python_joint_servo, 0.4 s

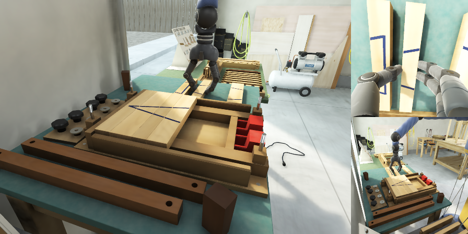R joints 91 47 -123 91 -58 -1 -61, 766 -410 28, 0 -1 -100, -96 -27 0, 32, tips 0 -28 176, 15 27 177, -15 27 177. Torso joints 846. Base. Camera 416 316 310, 49 -74 -46, -83 -55 1
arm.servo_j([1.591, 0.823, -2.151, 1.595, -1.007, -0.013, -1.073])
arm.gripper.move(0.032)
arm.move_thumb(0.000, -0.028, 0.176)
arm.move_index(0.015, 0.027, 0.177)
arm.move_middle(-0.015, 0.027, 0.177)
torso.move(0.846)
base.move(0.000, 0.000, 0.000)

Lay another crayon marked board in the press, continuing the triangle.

arm.servo_j([1.637, 0.843, -2.134, 1.635, -1.057, -0.003, -1.058])
arm.gripper.move(0.018)
arm.move_thumb(0.000, -0.008, 0.169)
arm.move_index(0.015, 0.010, 0.172)
arm.move_middle(-0.015, 0.012, 0.173)
